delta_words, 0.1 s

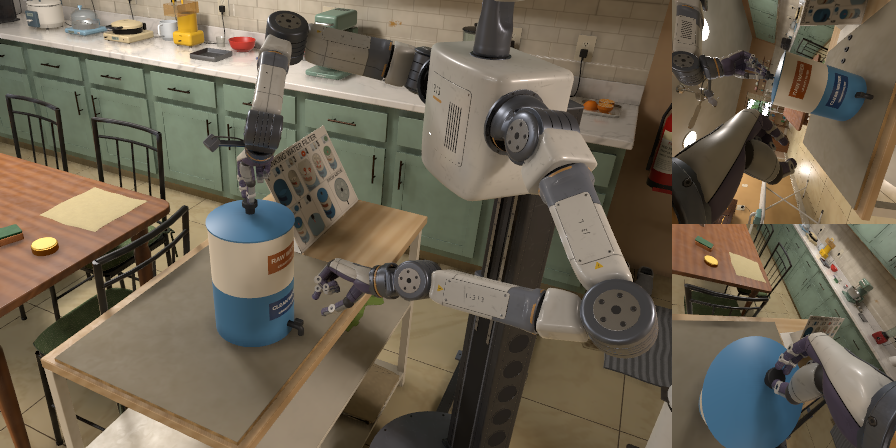R -181 600 1195, -1 100 1, -32 -1 95, 15, tips 15 32 125, 23 62 126, 6 61 125, -10 40 66, -22 39 59. L -7 696 927, -67 74 -5, 45 35 -82, 13, tips 15 -28 124, 15 -67 126, 6 -44 74, -10 -40 66, -22 -39 59. Base. Camera 1776, 1 49 87, 100 -3 0

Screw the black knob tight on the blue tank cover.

R right 1 down 5 near 1 cw 9 open 1t500501500i500500500m500502501r500500500l500500500 L left 1 open 1t500500500i500500499m500500500r500500500l500500500 B500500500
